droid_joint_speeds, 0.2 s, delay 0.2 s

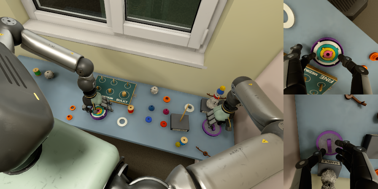R joints 99 48 -125 74 -64 12 3, 584 -434 67, 1 -1 -100, -40 91 -1, 25, tips 0 -22 145, 23 20 147, 0 20 147, -23 20 147. L joints 91 38 -117 120 -66 -12 118, 405 171 36, 0 0 -100, -63 77 0, 60, tips 0 29 145, 23 -81 144, 0 -49 147, -23 -81 144. Torso joints 697. Camera 50 -213 874, 54 20 -82, 40 -91 5

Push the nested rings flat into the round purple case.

[0.00, 0.00, 0.00, 0.00, 0.00, 0.00, 0.00, 0.80, 0.000, 0.000, 0.000, 0.000, 0.000, 0.000, 0.000, 0.000, 0.000, 0.000, 0.000, 0.000, 0.00, 0.00, 0.00, 0.00, 0.00, 0.00, 0.00, 0.42, 0.000, 0.028, 0.000, 0.000, -0.017, -0.010, 0.000, 0.015, 0.000, 0.000, -0.001, 0.000, 0.000]
